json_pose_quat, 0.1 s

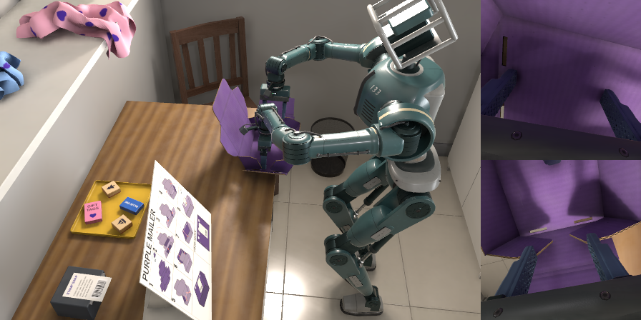R 445 -146 911, 0 10 -99, 100 -4 0, 63. L 464 18 835, 1 0 -100, -4 -100 0, 104. Base. Camera 374 1310 2009, 11 -73 -68, -99 -12 -2
{"right": {"position": [0.445, -0.146, 0.911], "rotation": [0.035, -0.722, -0.690, -0.037], "gripper": 0.063}, "left": {"position": [0.464, 0.018, 0.835], "rotation": [0.000, 1.000, -0.021, 0.005], "gripper": 0.104}, "base": [0.000, 0.000, 0.000]}

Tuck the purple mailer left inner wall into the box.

{"right": {"position": [0.443, -0.141, 0.895], "rotation": [0.036, -0.722, -0.690, -0.036], "gripper": 0.051}, "left": {"position": [0.461, 0.018, 0.819], "rotation": [0.001, 1.000, -0.027, -0.001]}}
